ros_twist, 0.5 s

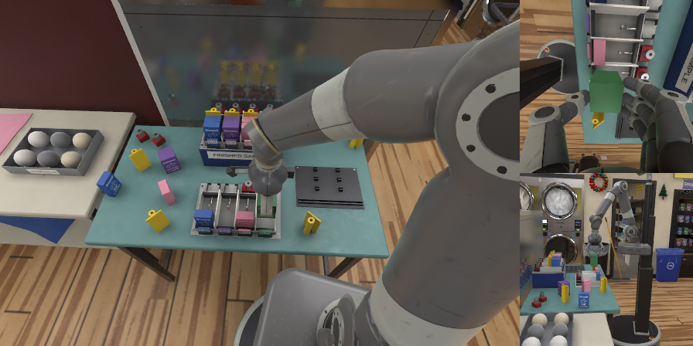R 356 250 1052, 3 0 -100, 98 22 3, 52, tips 0 -39 176, 30 36 178, 0 36 178, -30 36 178. Base. Head 15 56. Camera 9 176 1704, 54 15 -83, 27 -96 0

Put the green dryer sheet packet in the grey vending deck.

twist: {linear: {x: -0.001, y: 0.001, z: -0.074}, angular: {x: 0.00, y: 0.00, z: 0.00}}
gripper: {position: 0.036}
thumb: {thumb_x: 0.000, thumb_y: 0.000, thumb_z: 0.000}
index: {index_x: 0.000, index_y: 0.000, index_z: 0.000}
middle: {middle_x: 0.000, middle_y: 0.000, middle_z: 0.000}
ring: {ring_x: 0.000, ring_y: 0.000, ring_z: 0.000}
cmd_vel: {linear: {x: 0.000, y: 0.000}, angular: {z: 0.000}}
head: {pan: 0.00, tilt: 0.00}
